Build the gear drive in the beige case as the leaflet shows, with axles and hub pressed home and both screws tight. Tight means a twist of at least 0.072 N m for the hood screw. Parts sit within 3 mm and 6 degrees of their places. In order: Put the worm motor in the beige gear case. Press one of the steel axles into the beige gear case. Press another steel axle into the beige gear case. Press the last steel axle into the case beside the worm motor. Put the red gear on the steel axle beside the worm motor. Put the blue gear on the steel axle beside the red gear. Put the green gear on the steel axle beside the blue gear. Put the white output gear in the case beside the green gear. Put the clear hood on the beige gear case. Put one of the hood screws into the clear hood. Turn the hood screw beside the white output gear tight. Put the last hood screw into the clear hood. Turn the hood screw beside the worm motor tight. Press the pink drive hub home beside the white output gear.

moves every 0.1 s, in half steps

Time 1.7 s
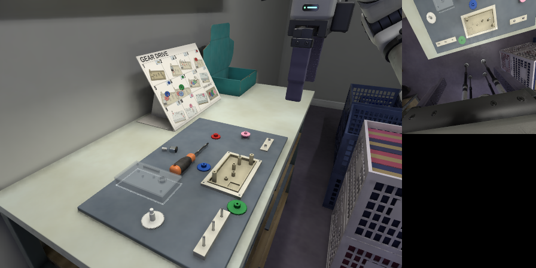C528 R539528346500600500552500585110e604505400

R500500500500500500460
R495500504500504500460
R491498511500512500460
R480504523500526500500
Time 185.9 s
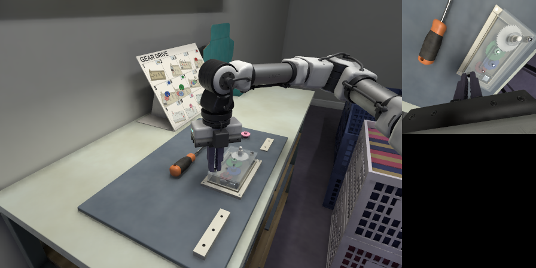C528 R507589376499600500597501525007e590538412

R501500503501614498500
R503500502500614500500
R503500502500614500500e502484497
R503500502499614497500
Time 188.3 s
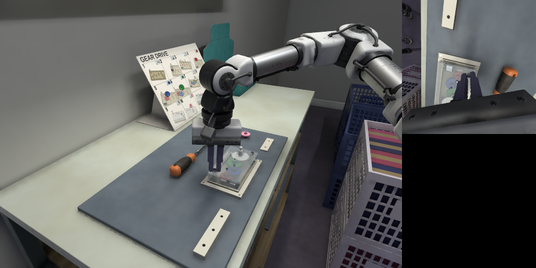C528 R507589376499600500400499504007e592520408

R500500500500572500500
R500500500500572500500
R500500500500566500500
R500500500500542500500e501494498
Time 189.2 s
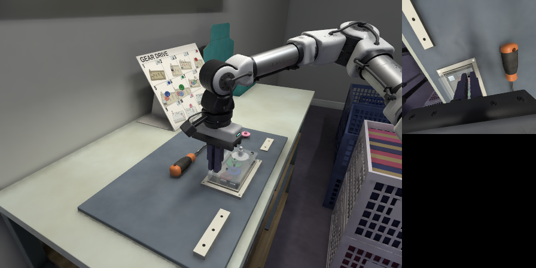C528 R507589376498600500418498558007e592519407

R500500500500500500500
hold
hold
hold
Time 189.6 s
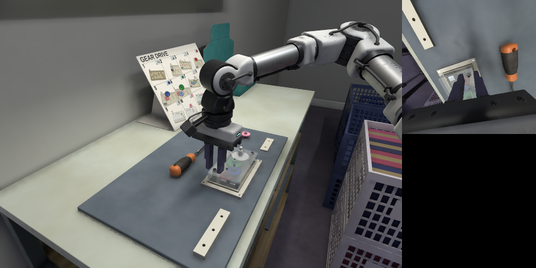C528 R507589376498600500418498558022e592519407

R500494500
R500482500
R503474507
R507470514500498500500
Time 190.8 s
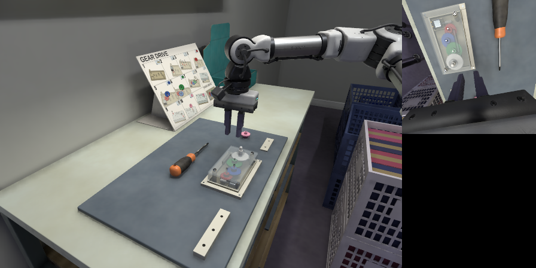C528 R523580409499600500410499543022e614521406

R551512608501484498500e540530500
R548516601500486500500
R541518587500488500500
R531522569501490498500
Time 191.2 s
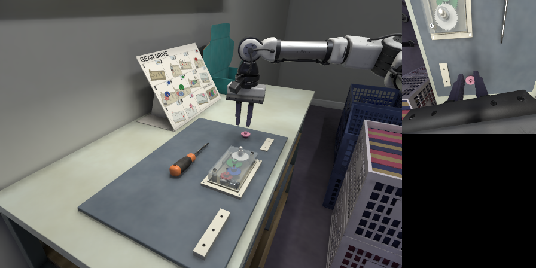C528 R534583430499600499406499533022e621527406

R523526549503492499500
R513530530
R508526517500498500500
R503516507
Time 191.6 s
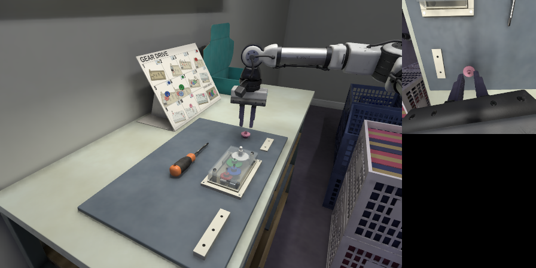C528 R537589438499600499404500529022e623531407

R499508502
R498504499
hold
hold
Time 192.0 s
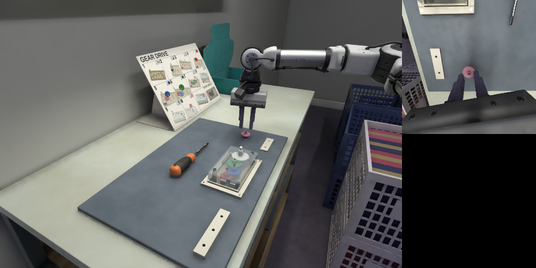C528 R537590438500600499404500529022e622531407

hold
R500500500
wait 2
R502508501503500499500
R502516504
R502520504
R502520501
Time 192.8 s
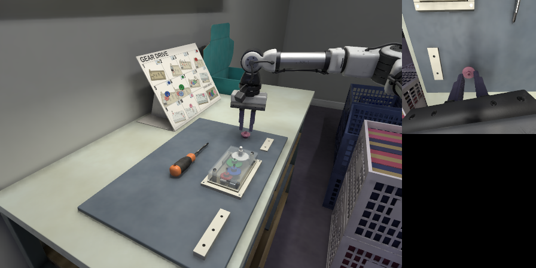C528 R538593438500600501404500529022e623532407

R501518498
R500512500
R499506502
hold
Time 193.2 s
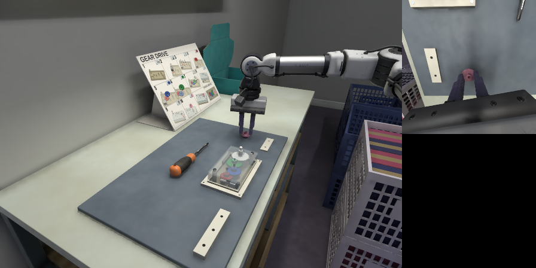C528 R538595438500600501404500529022e623533407

hold
hold
R500500500500500500478
hold
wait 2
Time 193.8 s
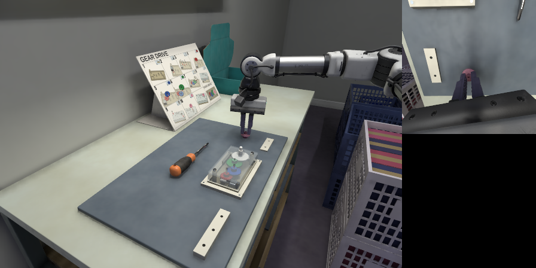C528 R538595438500600501404500529010e623534407

hold
hold
R500494500
R500486500
R499474494
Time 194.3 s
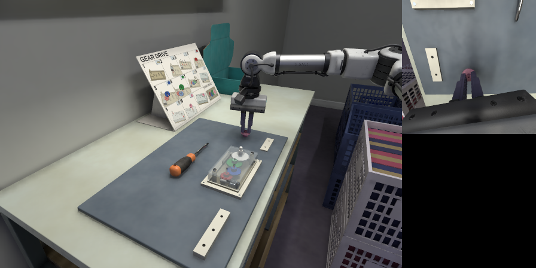C528 R538593438500600501404500529010e623533407

R497464483
R492458466
R488456446
R481456423500500500500
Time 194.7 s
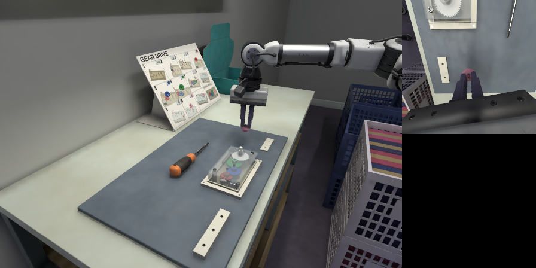C528 R535585429500600501404499529010e623528406

R477458401
R475462390500500500500e486474496
R473466391
R476476402
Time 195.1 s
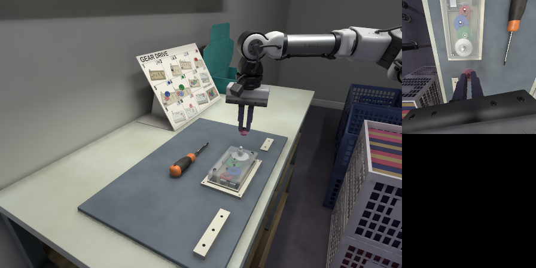C528 R529577407500600502404499529010e621521405

R481484420
R485496442
R490510465
R493516481
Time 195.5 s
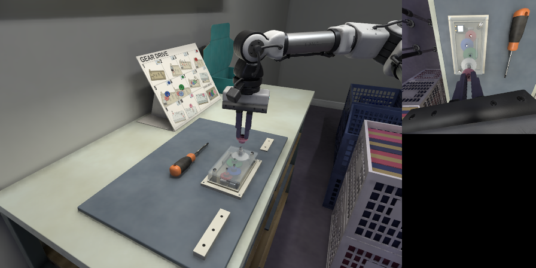C528 R527577396500600501404499530010e617518405

R498512492
R501508498
hold
R500504500
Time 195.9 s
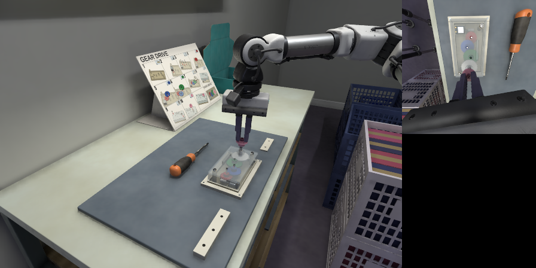C528 R526579395500600501404499529010e617519405

R500502500
hold
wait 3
R499502502
R498504503499500497500
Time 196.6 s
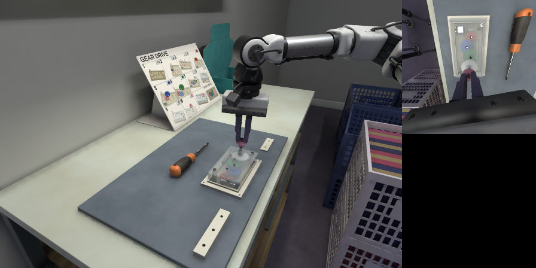C528 R526579396500600501404500529010e617519405

R498508503
R500508500
R500510500
R500510500
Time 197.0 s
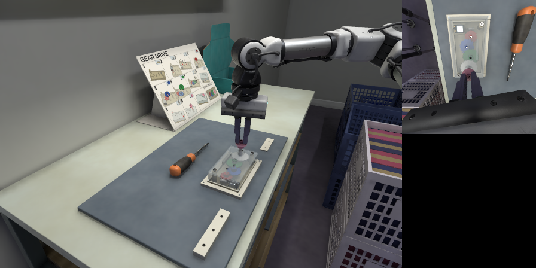C528 R526581396501600501404501530010e616520405

R500512500
R500510500
R500510500
R500510500
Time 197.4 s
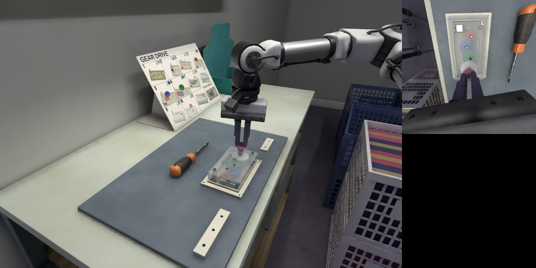C528 R526582396501600501404501530010e616521406

R500514500
R500518500
hold
R500510500
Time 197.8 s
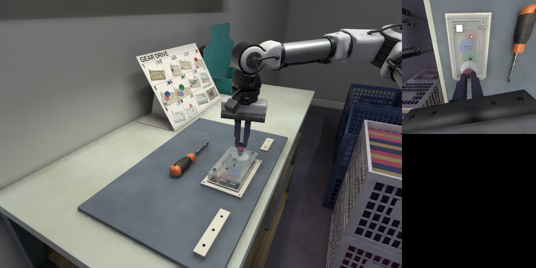C528 R526583396500600501404500530010e616521406

R500506500
R500502500
R500500500
hold
hold
R500500500500500500534
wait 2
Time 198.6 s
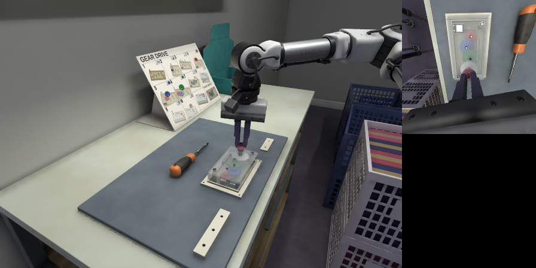C528 R526583396501600501404501530010e616521406

hold
hold
hold
hold
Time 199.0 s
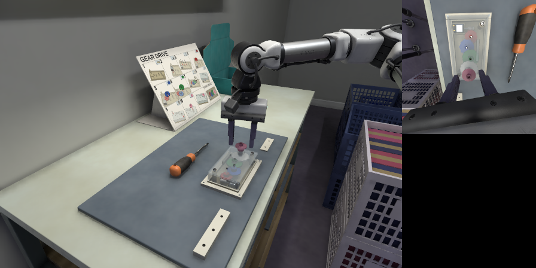C528 R526583396501600501404501530044e616521406

hold
R500496500
R500480500
R500460500
R504438498
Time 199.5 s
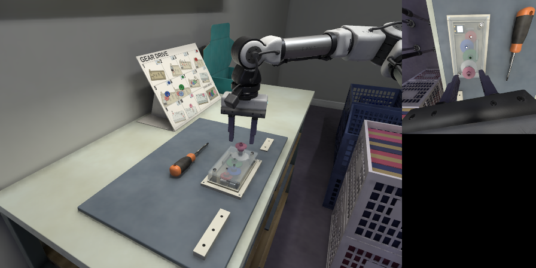C528 R526578396501600501404500529044e616519405

R510422492e510472488
R518416483
R525418476
R529432471
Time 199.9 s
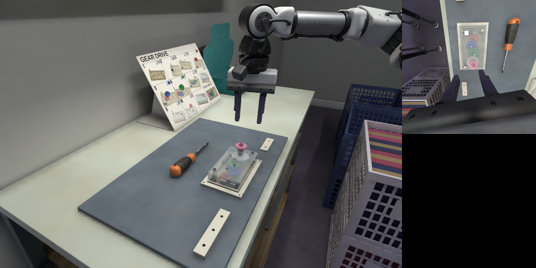C528 R529561392500600501404500530044e619512401

R528448473e517496492
R520466480e509516504
R513480487e504520508
R507492493
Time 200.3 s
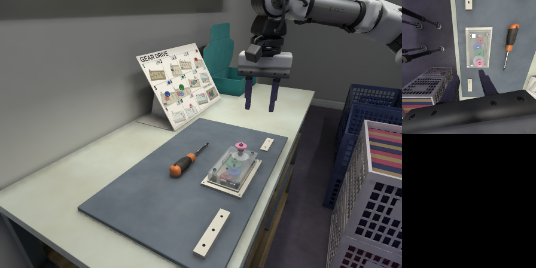C528 R534553388500600500404500529044e622513401

hold
hold
hold
hold
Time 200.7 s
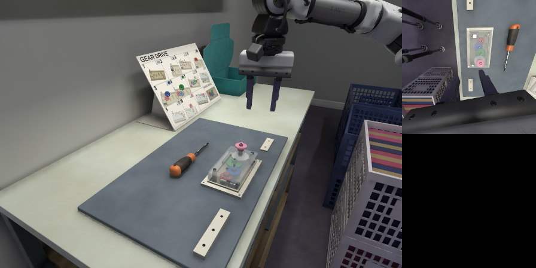C528 R534553387501600500404501529044e622513401

hold
hold
hold
hold
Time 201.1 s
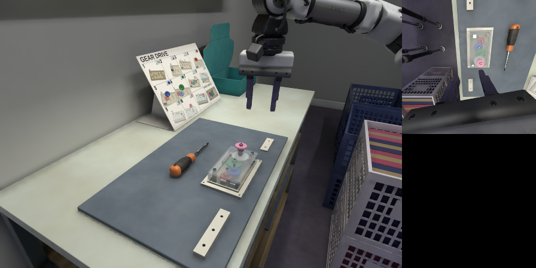C528 R534553387501600500404501529044e622513401

done
